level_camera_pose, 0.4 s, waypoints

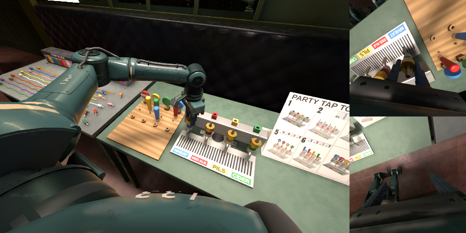R 460 202 -36, 0 100 0, 85 0 -52, 110. L 67 439 419, 0 100 0, -37 0 93, 35. Base. Head 32 45. Camera 586, 0 71 71, 100 0 0
R615551241500600500585500448110 L517610355500600500463500593035 B500500500 E500500

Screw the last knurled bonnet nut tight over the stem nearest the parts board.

L517609355500600500454500589048
